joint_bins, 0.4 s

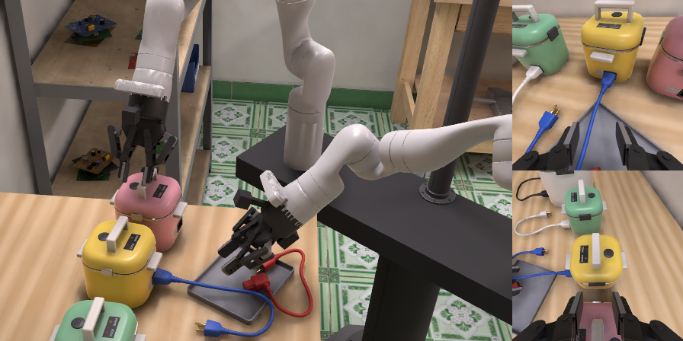R joints -12 18 2 107 -45 33 73, 604 -339 197, 54 26 -80, 44 -90 0, 36. L joints 10 60 -63 102 -60 -51 90, 565 -133 85, 60 -44 -67, -65 -76 -8, 45. Camera 1289 468 979, -64 -49 -59, -63 77 4

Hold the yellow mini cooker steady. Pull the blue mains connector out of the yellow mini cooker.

128 138 121 120 117 121 135 107 123 132 137 95 92 180 196 134
